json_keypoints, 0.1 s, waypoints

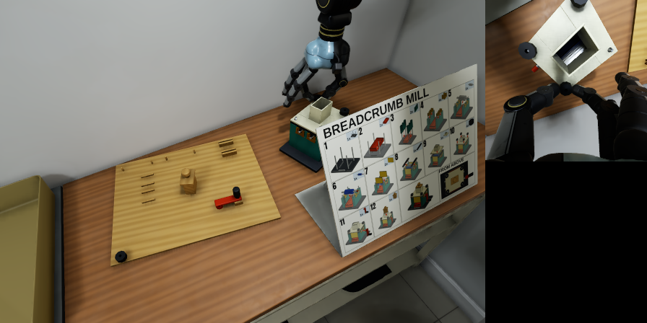R 767 -179 148, 2 4 -100, 44 89 5, 20, tips 0 -23 175, 30 97 176, 0 20 178, -30 94 176. Base. Camera 220 311 653, 62 -25 -74, -45 -89 -8
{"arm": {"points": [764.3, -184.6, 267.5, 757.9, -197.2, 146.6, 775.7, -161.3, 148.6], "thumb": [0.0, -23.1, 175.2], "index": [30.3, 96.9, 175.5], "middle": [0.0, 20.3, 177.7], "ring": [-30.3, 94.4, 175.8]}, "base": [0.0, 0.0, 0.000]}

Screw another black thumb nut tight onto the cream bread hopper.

{"arm": {"points": [765.9, -184.7, 266.8, 759.8, -197.7, 145.9, 778.3, -161.1, 148.0], "thumb": [0.0, -23.6, 175.1], "index": [30.3, 97.7, 175.5], "middle": [0.0, 20.6, 177.4], "ring": [-30.3, 94.5, 175.8]}, "base": [0.1, 0.0, 0.001]}
